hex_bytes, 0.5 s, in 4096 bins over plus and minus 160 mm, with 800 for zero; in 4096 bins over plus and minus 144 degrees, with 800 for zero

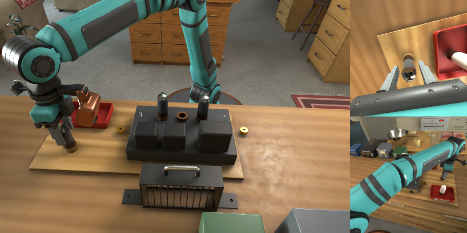R -292 470 439, 0 100 0, 3 0 100, 50. Base. Camera 547, 1 68 74, 100 -2 0

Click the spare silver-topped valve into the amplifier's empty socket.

7F57F67FC800800800FFF800800800
